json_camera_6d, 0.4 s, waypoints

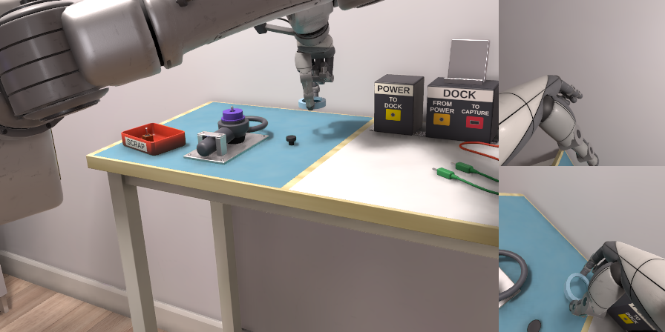R 127 -138 1202, 7 93 36, 30 -36 88, 32, tips 13 16 134, 16 81 135, 7 48 68, -11 45 61. L -453 -398 1340, 99 -14 6, 8 19 -98, 104, tips 9 10 133, 25 -112 135, 6 -113 135, -11 -113 131. Base. Camera 1185, -7 -93 -36
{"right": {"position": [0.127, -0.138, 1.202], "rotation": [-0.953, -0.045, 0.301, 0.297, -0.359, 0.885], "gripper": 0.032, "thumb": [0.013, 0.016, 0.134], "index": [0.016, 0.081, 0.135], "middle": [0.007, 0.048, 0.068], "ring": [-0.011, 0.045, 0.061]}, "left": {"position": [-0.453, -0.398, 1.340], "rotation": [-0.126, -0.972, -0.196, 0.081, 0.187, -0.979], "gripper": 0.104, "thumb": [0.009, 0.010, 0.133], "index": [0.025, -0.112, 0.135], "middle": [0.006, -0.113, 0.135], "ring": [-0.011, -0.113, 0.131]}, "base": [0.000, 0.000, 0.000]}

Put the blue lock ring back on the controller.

{"right": {"position": [0.052, -0.155, 1.180], "rotation": [-0.984, -0.006, 0.180, 0.170, -0.361, 0.917], "gripper": 0.017, "thumb": [0.014, 0.034, 0.132], "index": [0.018, 0.064, 0.132], "middle": [0.007, 0.048, 0.068], "ring": [-0.011, 0.047, 0.060]}, "left": {"position": [-0.453, -0.397, 1.341], "rotation": [-0.127, -0.973, -0.194, 0.081, 0.185, -0.979], "gripper": 0.104, "thumb": [0.009, 0.010, 0.133], "index": [0.025, -0.112, 0.135], "middle": [0.006, -0.113, 0.135], "ring": [-0.011, -0.113, 0.131]}, "base": [0.000, 0.000, 0.000]}
